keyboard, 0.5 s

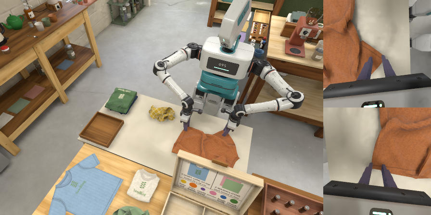R 180 1203 829, 6 100 -4, -44 0 -90, 34. L 445 1203 786, -10 99 4, 36 0 93, 34. Base. Camera 2018, 0 76 64, 100 0 0

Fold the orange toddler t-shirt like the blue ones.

R> x7 L> x6
